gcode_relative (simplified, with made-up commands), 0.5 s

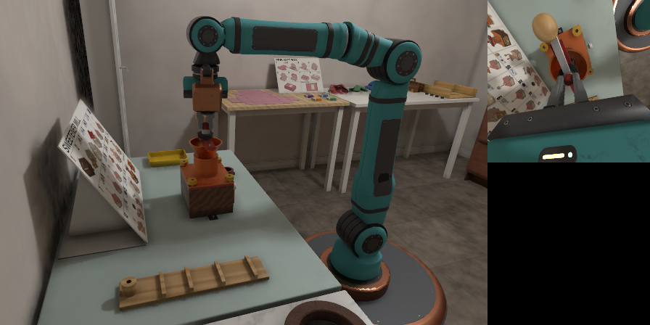R 603 -149 245, 0 -1 -100, -93 36 0, 17. Base. Camera 957 651 506, -47 -79 -39, -87 50 4

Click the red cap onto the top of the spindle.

G91 G1 X0.1 Y-0.3 Z0.6 A0.3 B-0.3 C0.0 S29.9
